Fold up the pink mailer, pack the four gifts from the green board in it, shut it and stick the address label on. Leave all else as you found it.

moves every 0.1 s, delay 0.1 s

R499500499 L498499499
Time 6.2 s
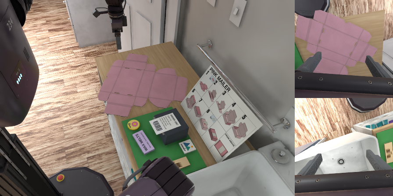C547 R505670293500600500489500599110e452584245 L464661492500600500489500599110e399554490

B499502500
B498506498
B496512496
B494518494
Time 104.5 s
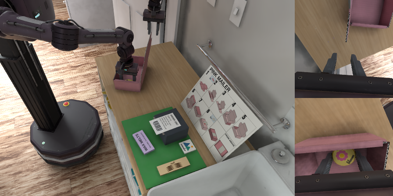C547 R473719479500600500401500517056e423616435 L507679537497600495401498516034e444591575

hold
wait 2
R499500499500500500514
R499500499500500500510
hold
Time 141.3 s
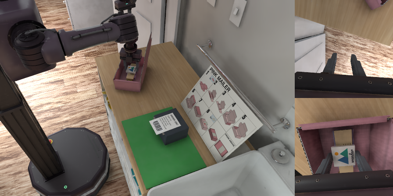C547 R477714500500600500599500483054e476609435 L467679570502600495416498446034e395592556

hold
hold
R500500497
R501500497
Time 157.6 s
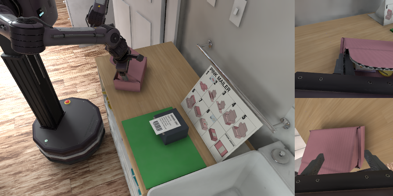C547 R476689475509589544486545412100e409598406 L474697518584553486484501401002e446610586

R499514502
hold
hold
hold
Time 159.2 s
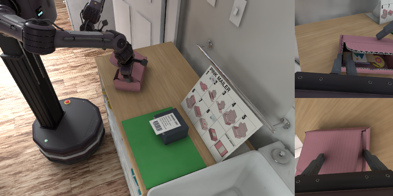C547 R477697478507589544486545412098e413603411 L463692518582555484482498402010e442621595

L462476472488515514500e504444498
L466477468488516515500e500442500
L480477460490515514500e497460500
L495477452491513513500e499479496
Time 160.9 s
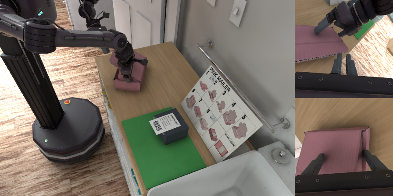C547 R477697478507590544485544411098e414603412 L450672484543567439455458421010e442596594

hold
L504505498
L508510497500499500500
L508509498
L507505499
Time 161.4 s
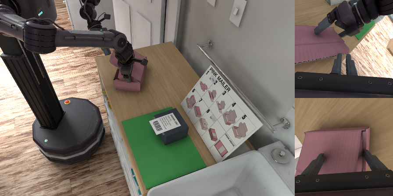C547 R477697478507590544485544411098e414603412 L451675484543567440455458421010e443597593

L505504500
L504506499
L502509500
L501511500
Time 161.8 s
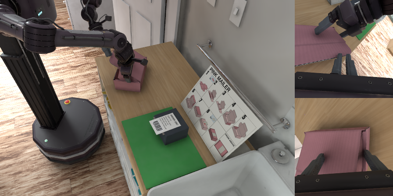C547 R477697478507590543485544411098e414603412 L452676483543567439455458421009e443598593

L500515500
L500518500
L501519500
L504522499e504509493
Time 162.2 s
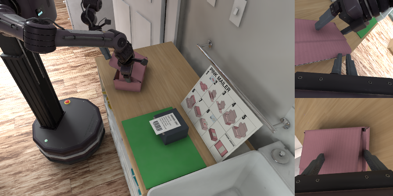C547 R477697478507590543485544411098e414603412 L450681484543567439455458421009e443602593

L510524498
L514523497
L514514497
hold
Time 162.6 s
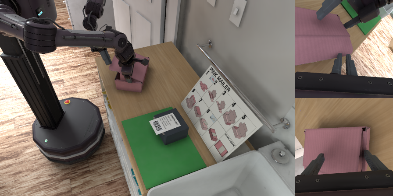C547 R479697477508590543486544411098e414603412 L450691484542568440455458421009e444606591

hold
hold
hold
R494513502504501502500 L512511498500502499500
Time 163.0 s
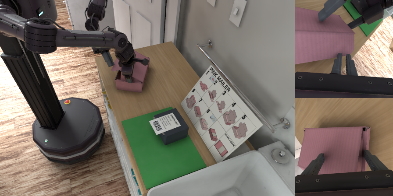C547 R479697477508590543487543411098e414602412 L453692484543567440455458421010e444607591

R494513502504502502500 L521520497500503499500
L523515497
R493513502503501502500 L518505498
L511500499
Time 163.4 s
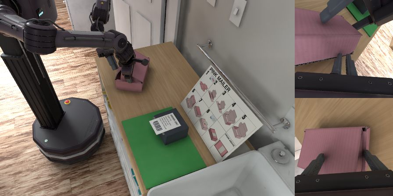C547 R479697477509590543485544411098e414603411 L459698483542567439453458422009e445609590

hold
R493513502
hold
R493513502502500502500
R493515503497500503500 L503502501
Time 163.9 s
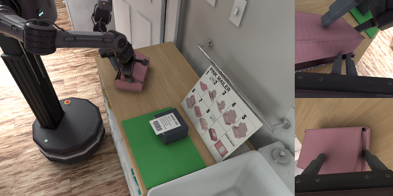C547 R479697477509590544485545412098e413603411 L461698482541567439453458422009e445609589

R492518505492501504500 L502504501e499508502
R492519505489501504500 L501503501499500499500e498511506
R491520505488500504500 L497502502e498509506
R491520505488500504500 L490498503
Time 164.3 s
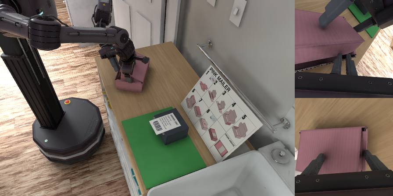C547 R479699478508594533484534407099e417601416 L460700482541567439453458422010e444612591

R491520505488501505500 L484496503
R491521504488502505500e515503533 L483503503
R491521504488501505500 L485511503
R491521503488501505500 L493515501
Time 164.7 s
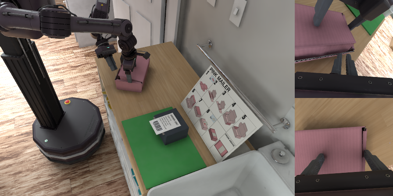C547 R479701479504599513483513402099e423598429 L455700484542567438453458422010e444613592

R491520503489502504500 L502517499e499515498
R491516503492502503500 L509512497e498514501
R492513502495501503500 L512506498e497511503
R490512502496500504500 L510502499
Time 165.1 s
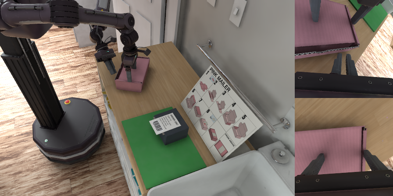C547 R479703479502600495482495402098e427598442 L455706484542567438452458423010e443619591

R487511502496500504500 L507501500
R485511502496499504500
R485512502 L504501500
R488512502
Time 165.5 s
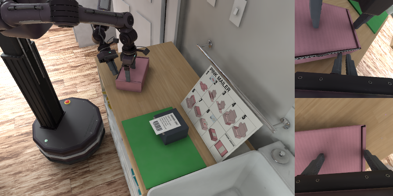C547 R477703479501600493480493402099e427597442 L457706483542567438452458423009e443620592

L502500501
R491510502 L494492502
R493509501 L485481504
R494507501 L476466505500500500500
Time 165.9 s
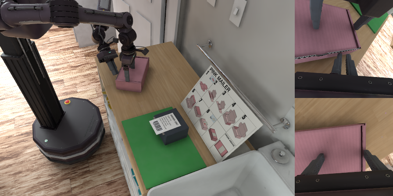C547 R476703480501600493480494402099e427597441 L457705483542567438453458423010e443620593

R494505501 L476459505
L484472503
hold
L499499500
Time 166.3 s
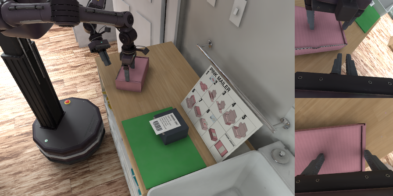C547 R476702480500600492481492402099e427597442 L448691485542567438453458423010e442614597

hold
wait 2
L498500500
L497499500
hold
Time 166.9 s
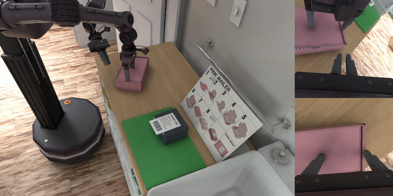C547 R476703480499600492481492402099e427597443 L448691485542567438453458423010e442614597

hold
hold
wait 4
R497498500498499502460 L499500500500500500504
R499488498499499501460
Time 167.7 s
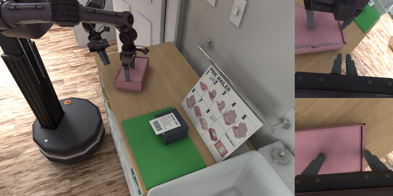C547 R476702480499600492481492402100e427597443 L447691485542567438453458423010e442614597

R503471488502501498460
R507459475507505494460
R511469463514509489460
R515486456520512485460 L500500499501498501500
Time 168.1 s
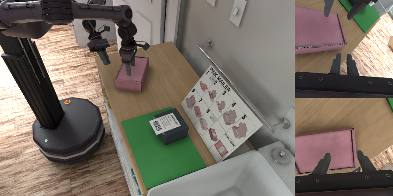C547 R479690473505600499476501403060e423590434 L447691486542567438453458423014e441614598

R518494452523514483500 L510500502501489508500e503499495
R520496451523514482500 L520498506500480515500e504498492
R519495452523514481500 L524498509500475518500e505500488
R517495452523514482500 L524498510501474518500e506500483
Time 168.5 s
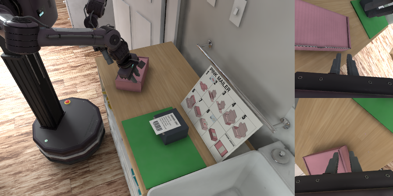C547 R487687452533590528462540416026e405595403 L453691487543573447476453415014e442614596

R516495450523514482500 L523497510501474518500e507498483
R515495447522514482500 L522497510500474518500e505497484
R512496444521513483500 L522498510500474518500
R510497442520512484500 L522498509501474519500
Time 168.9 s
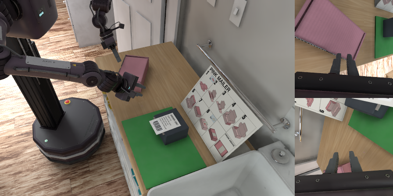C547 R494685429562565544462574444026e384607387 L464690491538585464523453415014e445613590

R508499440519512484500 L522498509501474519500
R506499439518511484500 L522497509500474518500
R504499439518511485500 L521497509500475518500
R504501443518511486500 L520496509500475518500e504496481
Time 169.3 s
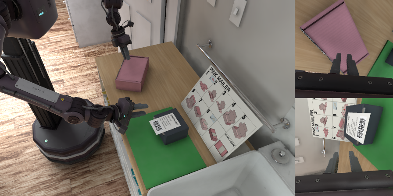C547 R498684402582535546475593474026e375617385 L474689494524594477566467433014e446613583

R503514455515509488500e520548520 L520496508501475518500e504487478
R504527471510506491500e526555530 L520497508501475518500e504480476
R509532491505503495500 L520496507500474518500e503479475
R511532504503502499500 L519496507500476517500e502483474
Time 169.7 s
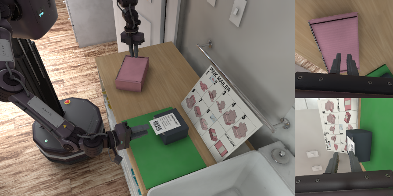C547 R500692383590513541488599494026e380636392 L483688497504599484593491464014e448608575

R508518509 L512496505500486510500e501490481
R502506506 L503498503500495503500
hold
R498498502
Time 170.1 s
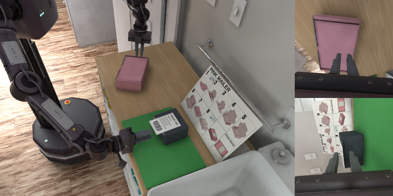C547 R503699385591512540489599495026e387646401 L488687498494598483598503482014e448603569

hold
L499500501
hold
R499497503
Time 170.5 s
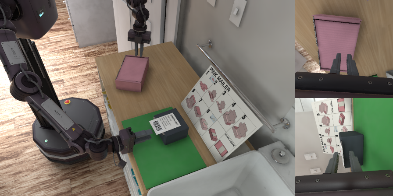C547 R503699385591512540488599496026e388647402 L487687498494598483598503482014e448603569

R498497505
R498497504
hold
hold
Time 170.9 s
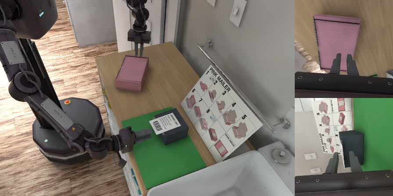C547 R503699385591512540488599496026e387646401 L487687498494598483598503481014e448603569

hold
R506497506
R513497509
R515498510
R514498509
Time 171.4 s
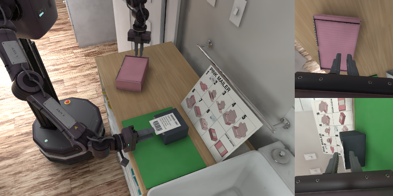C547 R506699387591512540489599496026e390647403 L487687498494598483598503481014e448603569

R508498506
hold
hold
hold
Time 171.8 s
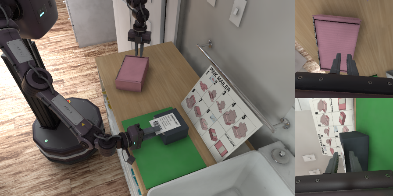C547 R511699389591512540488599496026e395648408 L487687498494598483598503481014e448603569

hold
hold
hold
R497497502
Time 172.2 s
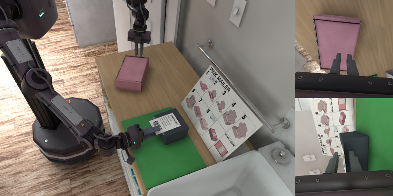C547 R511699389591512540488599496026e395648408 L487687498494598483598503481014e448603569

hold
R497497502
hold
hold
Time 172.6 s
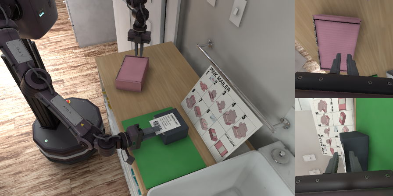C547 R510699389591512540488599496026e394648407 L487687498494598483598503481014e448603569

R498497502499500500474
hold
hold
hold
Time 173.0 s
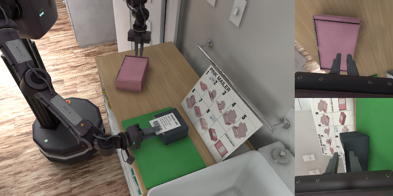C547 R510699388591513540488599495026e394648407 L487687498494598483598503481014e448603569

hold
hold
hold
hold
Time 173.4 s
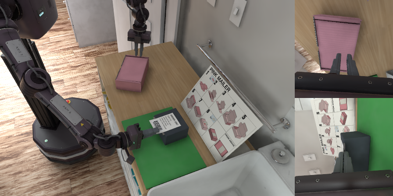C547 R510698388591512540489599495000e394648407 L487687498494598483598503481014e448603569

R498495503
R499487503
R499473503
R496461501
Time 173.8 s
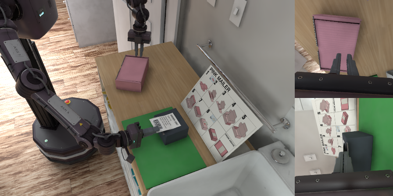C547 R511695389591513540488599495000e392645404 L487687498494598483598503481014e448603569

R494465500
R496482501
hold
hold
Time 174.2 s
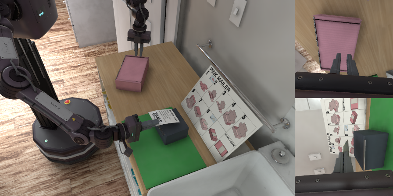C547 R509684388591513540488599495000e386634394 L487687498494598483598503481014e448603569

hold
hold
hold
hold
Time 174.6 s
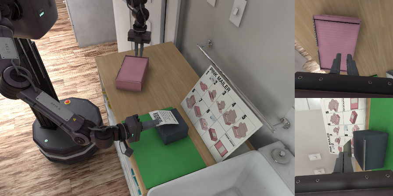C547 R510684388591513540488599495000e386635394 L487687498494598483598503481014e448603569

R498499501
hold
hold
hold
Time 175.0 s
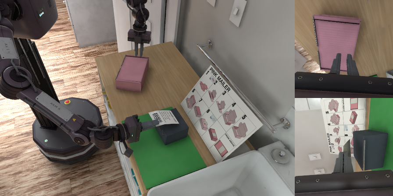C547 R509684388591513540488599495000e386635394 L487687498494598483598503481014e448603569

R493497520500503500500
R486497538500506500500
R482498546500508500500e482484487
R482499551500510501500
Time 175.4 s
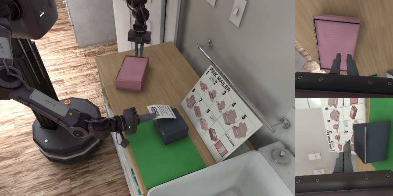C547 R506684398593513534488599496000e380631390 L487687498494598483598503481014e448603569

R482499556500510501500
R481500557500510501500
R481499555500511501500 L500499499
R480498555500511501500 L500497496
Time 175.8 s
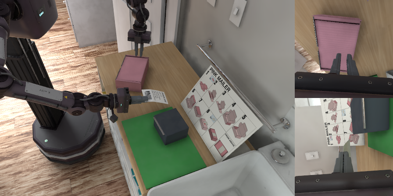C547 R498684422597514519486599498000e374628387 L487687498494598483598503481014e448603569

R477499555499510501500e512514508 L500496493e500494487
R475499553499509500500e516518512 L500495492e499492486
R473499552500509500500e519524517 L501495493e499494486
R471500552500509500500 L501495493
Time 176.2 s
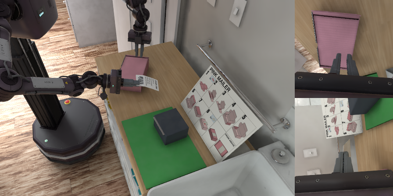C547 R488684445599516504484599499000e378633390 L488685495494598483598503481014e448601565

R469499552500508500500 L501496493
R468499551500508500500 L500496493500501500500
R469500548500507500500e507550544 L500496493
R473500542500506500500e491552546 L500496494
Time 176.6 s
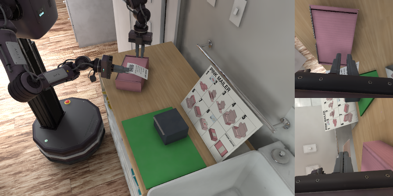C547 R475684468598517493483599502000e386649402 L489684491494598484598503481014e447599561

R475499537500506500500e474553548 L499496495
R483502530499506500500e469545547 L500496494
R496510522499505500500e478531540 L500496493
R504511514499503499500e491515526 L500497494
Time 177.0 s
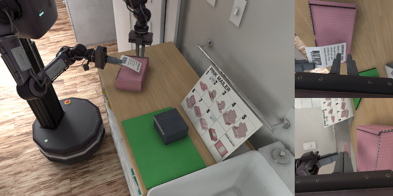C547 R466685482597518484482598503000e377671423 L489682488494598484598503481014e447599557

R503506506e498505511 L500499497
hold
hold
R498498501
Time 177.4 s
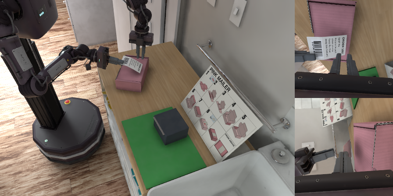C547 R468688485597517482483598503000e375675429 L490682487494598484598503481014e447599555

hold
hold
R500500500 L499499502
hold
R500500500
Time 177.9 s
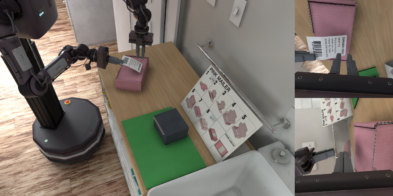C547 R468688485597517482483599503000e375675429 L490682487494598484598503481014e447599555

hold
hold
R498509499e493503502 L497514500
R498519498e485506504 L495529499
R497521499e483507506 L494535499
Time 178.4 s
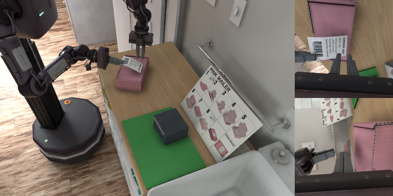C547 R468689484597517482483599503000e373675430 L489684487494598484598503481014e447600555

R497516500501500500500e485506507 L495532499
R497514501e485506508 L496526499
R497513501500500500500e486505508 L498519500
R498508500e492503505 L499515501
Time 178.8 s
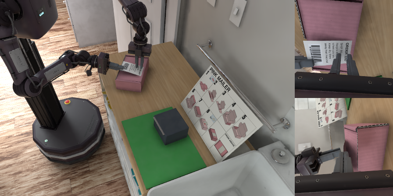C547 R467698484597517482483598504000e366678432 L488698486494598484598503481014e447607554

L499512501
L498507501
L499503501500499499500
hold
